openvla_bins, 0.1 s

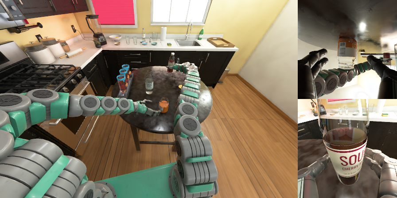R 248 -374 1123, -42 -36 84, 90 -31 32, 73, tips 0 -46 145, 12 45 147, -12 45 146. L 37 56 688, 78 6 62, -45 -63 63, 92, tips 0 55 146, 12 -54 146, -12 -54 147. Camera 590, 0 -72 -70

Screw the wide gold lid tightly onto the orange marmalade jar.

129 130 124 128 128 128 151 128 127 128 128 129 128 128 129 128 128 128 128 128 128 128 187 128 128 128 128 128 128 128 128 128
